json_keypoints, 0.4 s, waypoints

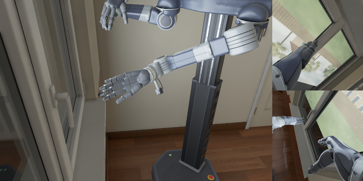R 414 -270 1461, 0 0 -100, 100 0 0, 96, tips 15 -12 123, 21 106 124, 4 106 125, -13 107 122, -28 104 102. L 666 1 1304, 87 49 -1, -48 86 19, 30, tips 56 -104 74, 27 -143 97, 4 -153 102, -17 -145 98, -40 -121 88. Camera 1149 427 1730, -66 -53 -52, -63 78 0
{"right": {"points": [414.5, -270.2, 1580.6, 356.2, -270.1, 1460.7, 472.2, -270.0, 1460.5], "thumb": [14.9, -12.0, 123.1], "index": [21.1, 105.6, 124.2], "middle": [3.9, 106.3, 125.3], "ring": [-12.6, 106.7, 121.6], "little": [-28.2, 104.3, 102.2]}, "left": {"points": [561.5, -57.5, 1304.7, 654.5, 22.2, 1308.6, 678.2, -20.4, 1299.3], "thumb": [55.8, -103.6, 74.3], "index": [26.8, -143.3, 96.8], "middle": [4.4, -152.9, 101.8], "ring": [-17.3, -144.6, 97.5], "little": [-39.8, -120.9, 87.9]}}

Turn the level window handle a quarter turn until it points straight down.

{"done": true}
